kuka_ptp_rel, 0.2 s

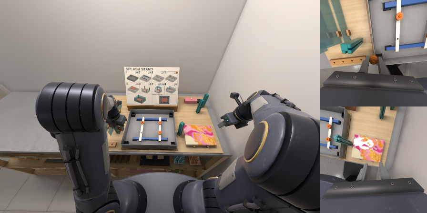R joints -81 27 -118 115 23 58 -62, 360 -331 261, 25 6 -97, 26 -97 0, 32. L joints -48 36 -66 112 17 48 -36, 409 251 147, 0 0 -100, -23 -97 0, 24. Torso joints 578. Base. Head 0 47. Camera 52 0 731, 68 0 -73, 0 -100 0

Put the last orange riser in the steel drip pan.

L: PTP_REL {A1 -2.64, A2 3.54, A3 3.96, A4 -1.63, A5 1.46, A6 -0.17, A7 3.43}
L: GRIP(0.0)
